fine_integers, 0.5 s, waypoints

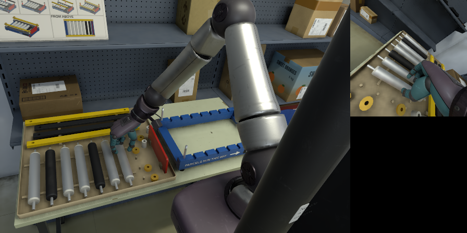R 475 204 65, 0 0 -100, 2 100 0, 19, tips 15 23 124, 15 70 126, 6 44 74, -10 41 66, -22 39 59. Base. Camera -157 358 710, 71 -38 -59, -39 -91 13
47497,20371,6526,276,31401,-22,1864,1547,2318,12443,1496,7014,12574,590,4352,7426,-989,4051,6634,-2159,3852,5938,0,0,0

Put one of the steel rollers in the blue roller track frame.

47233,20082,3019,176,31399,-23,1865,1540,2307,12464,1463,7029,12570,579,4354,7424,-994,3997,6592,-2099,3887,5972,0,1,0
